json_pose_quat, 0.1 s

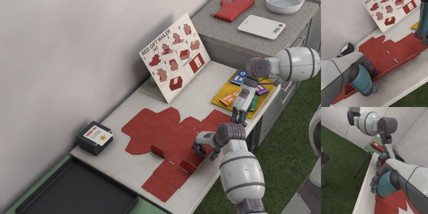R 490 -160 90, 0 12 -99, 10 99 12, 0, tips 21 51 152, 31 65 155, 6 64 154. L 539 42 45, -1 1 -100, -100 6 1, 25, tips 21 -35 153, 30 -81 155, 5 -80 155. Base. Camera 22 942 1338, 46 -55 -69, -81 -58 -8
{"right": {"position": [0.490, -0.160, 0.090], "rotation": [0.001, -0.050, -0.997, -0.058], "gripper": 0.000, "thumb": [0.021, 0.051, 0.152], "index": [0.031, 0.065, 0.155], "middle": [0.006, 0.064, 0.154]}, "left": {"position": [0.539, 0.042, 0.045], "rotation": [0.001, 0.686, -0.728, -0.005], "gripper": 0.025, "thumb": [0.021, -0.035, 0.153], "index": [0.030, -0.081, 0.155], "middle": [0.005, -0.080, 0.155]}, "base": [0.000, 0.000, 0.000]}

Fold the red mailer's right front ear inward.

{"right": {"position": [0.489, -0.170, 0.079], "rotation": [-0.003, -0.006, -0.994, -0.111], "thumb": [0.021, 0.053, 0.151], "index": [0.030, 0.063, 0.154]}, "left": {"position": [0.550, 0.041, 0.028], "rotation": [0.000, 0.686, -0.728, -0.002], "gripper": 0.023, "thumb": [0.021, -0.034, 0.153], "index": [0.030, -0.080, 0.155], "middle": [0.005, -0.079, 0.155]}}
